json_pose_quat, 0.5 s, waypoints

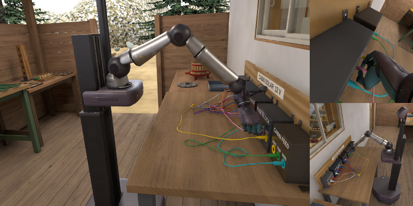R 719 -136 845, 28 11 -95, 7 -99 -9, 2, tips 18 34 106, 19 57 108, 7 45 63, -10 43 55, -22 42 51. Base. Camera 436 -1075 1309, -17 93 -32, 99 16 -5
{"arm": {"position": [0.719, -0.136, 0.845], "rotation": [0.052, -0.988, -0.030, -0.142], "gripper": 0.002, "thumb": [0.018, 0.034, 0.106], "index": [0.019, 0.057, 0.108], "middle": [0.007, 0.045, 0.063], "ring": [-0.010, 0.043, 0.055], "little": [-0.022, 0.042, 0.051]}, "base": [0.000, 0.000, 0.000]}

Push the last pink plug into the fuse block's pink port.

{"arm": {"position": [0.729, -0.132, 0.846], "rotation": [0.051, -0.988, -0.028, -0.146], "gripper": 0.000, "thumb": [0.022, 0.061, 0.088], "index": [0.024, 0.032, 0.087], "middle": [0.007, 0.044, 0.064], "little": [-0.021, 0.041, 0.051]}}
